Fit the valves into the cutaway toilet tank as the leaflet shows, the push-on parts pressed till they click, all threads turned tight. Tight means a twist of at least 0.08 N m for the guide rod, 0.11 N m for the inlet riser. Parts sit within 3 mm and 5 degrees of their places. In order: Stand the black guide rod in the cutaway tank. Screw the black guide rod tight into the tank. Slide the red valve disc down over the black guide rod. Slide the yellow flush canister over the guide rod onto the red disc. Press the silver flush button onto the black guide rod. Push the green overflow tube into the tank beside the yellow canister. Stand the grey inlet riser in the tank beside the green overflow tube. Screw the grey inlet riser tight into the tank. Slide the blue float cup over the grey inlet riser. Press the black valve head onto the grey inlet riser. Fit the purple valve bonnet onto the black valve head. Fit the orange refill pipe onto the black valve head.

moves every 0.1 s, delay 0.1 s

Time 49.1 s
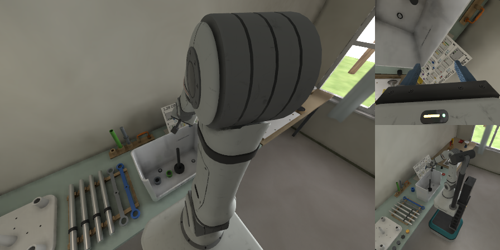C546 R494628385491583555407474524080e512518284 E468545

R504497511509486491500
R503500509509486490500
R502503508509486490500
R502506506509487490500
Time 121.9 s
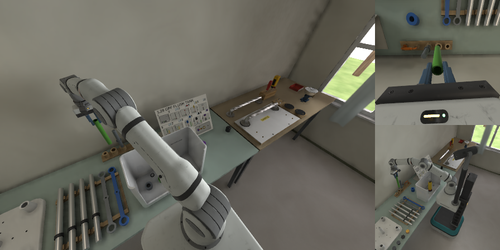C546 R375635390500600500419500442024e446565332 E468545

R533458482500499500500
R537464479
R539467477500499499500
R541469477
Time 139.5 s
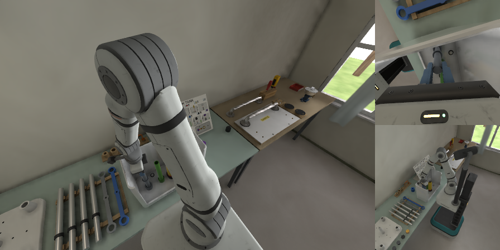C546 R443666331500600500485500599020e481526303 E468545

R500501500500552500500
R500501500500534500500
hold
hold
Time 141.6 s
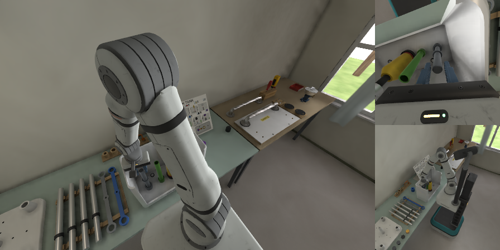C546 R443666331500600500414500449031e481526302 E468545

R500500500500445500500
R500500500500444500500
R500500500500444500500
R500500500500445500500
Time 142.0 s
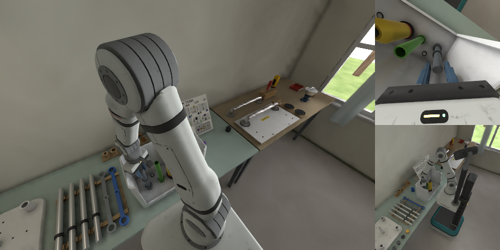C546 R443666331500600500478500402031e481526303 E468545

R500500500500445500500
R500500500501444500500
R500500500501444500500
R500499499500445500500
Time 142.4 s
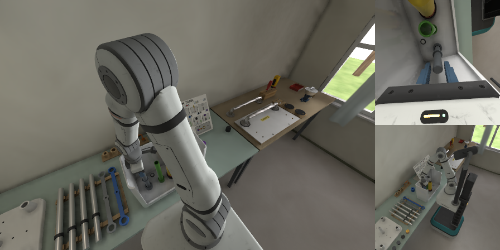C546 R443666331500600500547500412031e481526303 E468545

R500499500500445500500
R500500500500445500500
R501500500500445500500
R500500500500444500500
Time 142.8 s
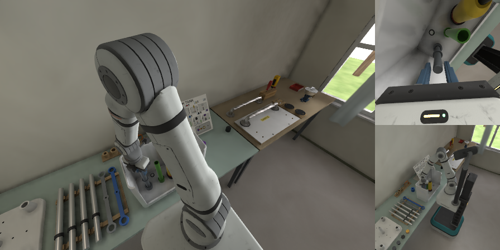C546 R443665331500600500596500474031e481526302 E468545

R500500500500444500500
R500500500500448500500
R500500500500468500500
R500500500500488500500
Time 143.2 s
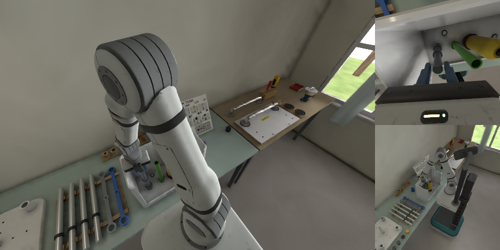C546 R443666331500600500586500551031e481526302 E468545

hold
R500499500500500500484
hold
hold
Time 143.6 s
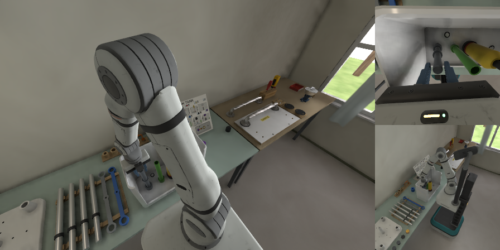C546 R443665331500600500580500560031e481526302 E468545

hold
hold
hold
R500500500500504500493
R500500500500523500504
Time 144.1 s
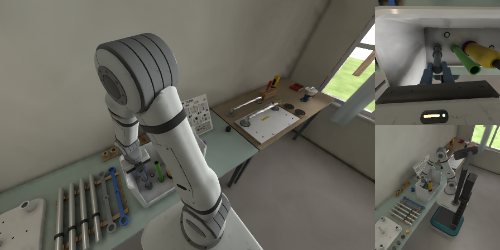C546 R443665331500600500580500560021e481526302 E468545

R500500500500543500500
R500500500500553500500
R500500500500555500500
R500500500500555500500
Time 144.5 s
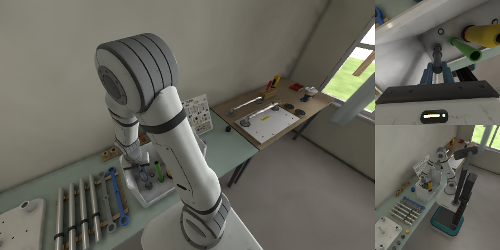C546 R443665331500600500599500512021e481526302 E468545

R500500499500555500500
R500500499500556500500
R500500500500556500500
R499500500500555500500
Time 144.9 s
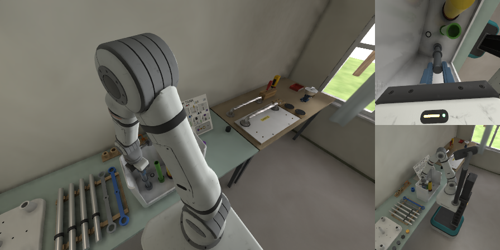C546 R443665331500600500570500428021e481526302 E468545

R499501500500555500500
R499501500500556500500
R499500500500556500500
R499500500500555500500
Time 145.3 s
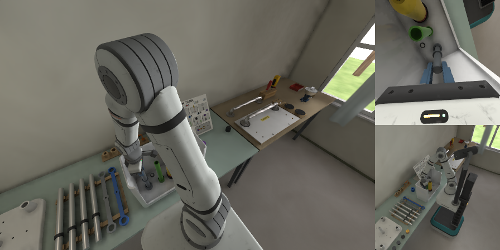C546 R443666331500600500506500400021e481526303 E468545

R499500500500555500500
R499500500500556500500
R499501500500556500500
R500501500500555500500
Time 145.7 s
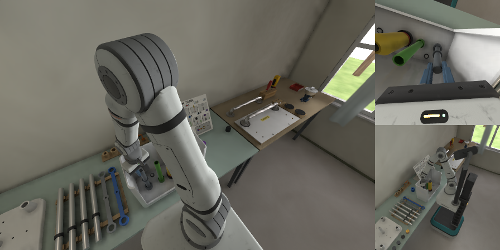C546 R443666331500600500424500435021e481526302 E468545

R500500500500555500500
R500500500500555500500
R500500500500555500500
R500500500500556500500
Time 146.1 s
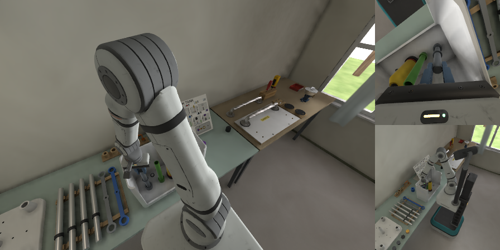C546 R443666331500600500400500510021e481526302 E468545

R500500500500556500500
R500500500500555500500
R500500500500555500500
R500500500500556500500
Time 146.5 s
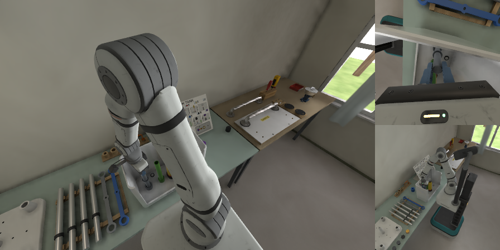C546 R443666331500600500431500572021e481526302 E468545

R500500500500556500500
R500500500500555500500
R500500500500552500500
R500500500500533500500
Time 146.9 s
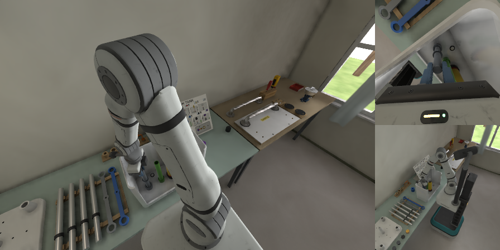C546 R443666331500600500515500599021e480526303 E468545

R500500500500512500500
R500500500500502500500
hold
R500500500500500500510
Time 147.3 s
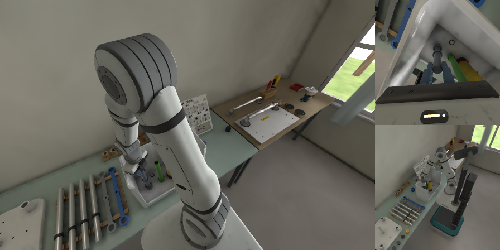C546 R443666331500600500534500594021e480526303 E468545

hold
R500499500500496500500
R500499500500477500500
R500500500500457500500
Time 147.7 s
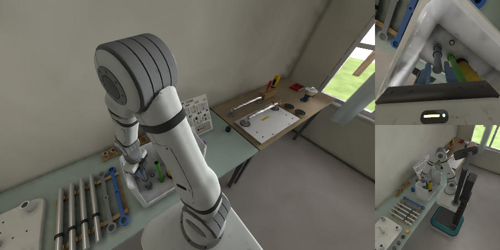C546 R443666331500600500529500596031e481526303 E468545

R500500500500447500500
R500500500500445500500
R500500500500445500500
R500500500500445500500
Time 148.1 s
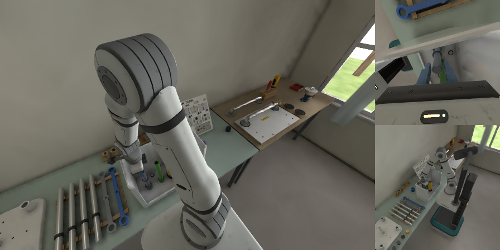C546 R442666331500600500454500589031e481526303 E468545

R500500500500444500500
R501500500500444500500
R500500500500445500500
R500500500500445500500
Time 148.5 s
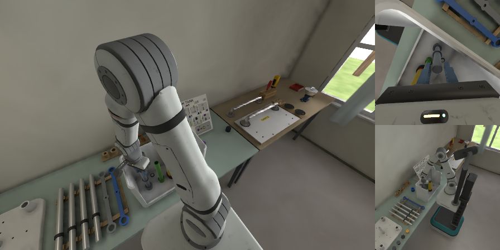C546 R443666331500600500402500518031e481526303 E468545

R500500500500444500500
R500499500500444500500
R500499500500445500500
R500500500500445500500
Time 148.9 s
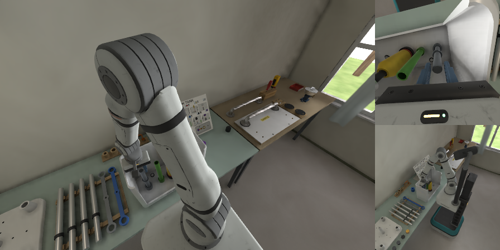C546 R443666331500600500414500449031e481526303 E468545

R500500500500445500500
R500500500500445500500
R500500500500444500500
R500500500500444500500
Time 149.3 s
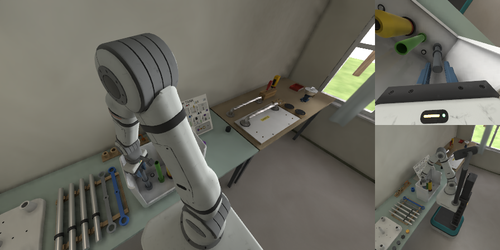C546 R443666331500600500488500401031e481526303 E468545

R500500500500445500500
R500500500500445500500
R500500500501444500500
R500500500501444500500
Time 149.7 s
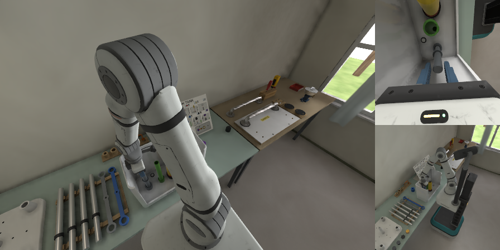C546 R442666331500600500556500417031e481526303 E468545

R501500499500445500500
R500500500500445500500
R500500500500445500500
R500500500500445500500
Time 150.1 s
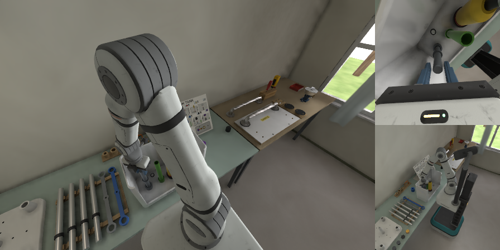C546 R442666331500600500599500484031e480526303 E468545

R500500500500445500500
R500500500500448500500
R500500500500467500500
R500500500500488500500
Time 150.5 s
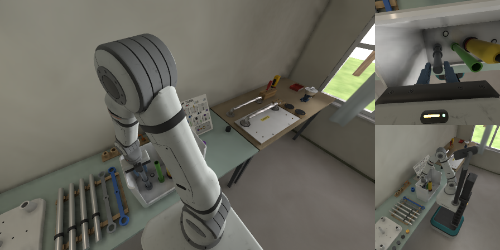C546 R442666331500600500583500556031e480526303 E468545

R500500500500498500500
R500499500500500500484
hold
hold
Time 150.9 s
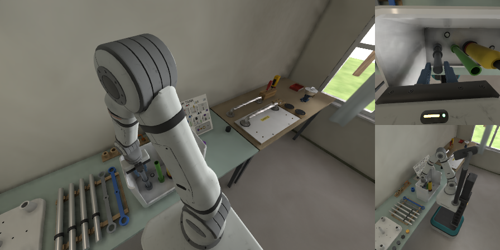C546 R442666331500600500580500560025e480526303 E468545

hold
R500500499500504500500
R500500500500523500493
R500500500500543500504
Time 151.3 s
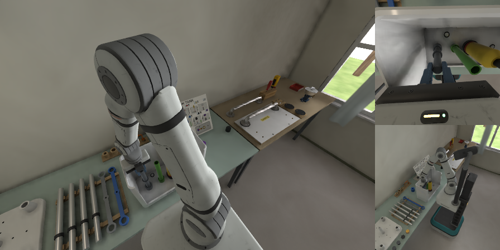C546 R443666331500600500584500555021e480526303 E468545

R500500499500553500500
R500500499500555500500
R500500499500555500500
R499500499500556500500
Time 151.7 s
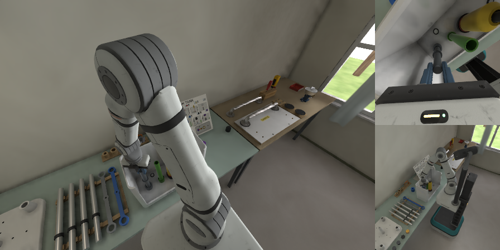C546 R443666331500600500596500472021e480526303 E468545

R499500499500556500500
R499500499500555500500
R499500500500555500500
R499500500500556500500
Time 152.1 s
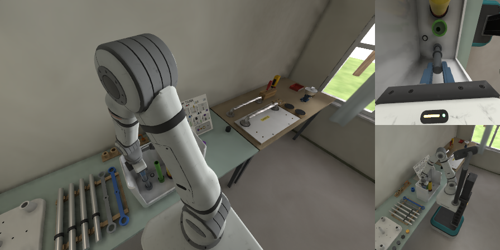C546 R443666331500600500554500416021e480526303 E468545

R499500500500556500500
R499500500500555500500
R499500500500555500500
R499500500500555500500
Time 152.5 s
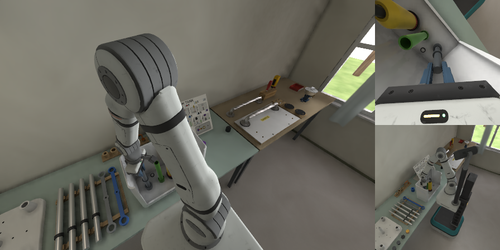C546 R443666331500600500466500406021e480526303 E468545

R499500500500556500500
R499500500500556500500
R499500501500555500500
R499500501500555500500
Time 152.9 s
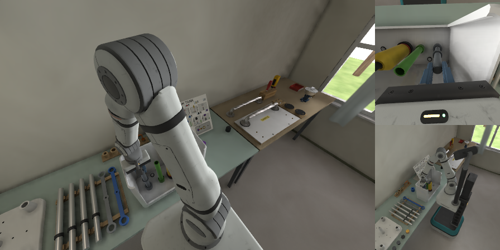C546 R443666331500600500413500451021e480526303 E468545

R499500501500556500500
R499500501500556500500
R500500501500555500500
R500500501500555500500
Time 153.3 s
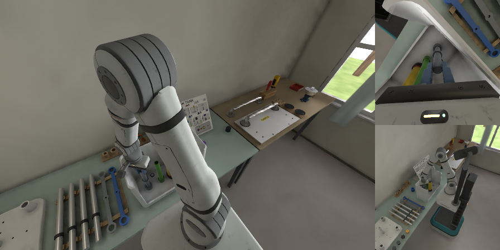C546 R443666331500600500405500530021e480526303 E468545

R500500501500556500500
R500500501500556500500
R500500500500555500500
R500500500500555500500
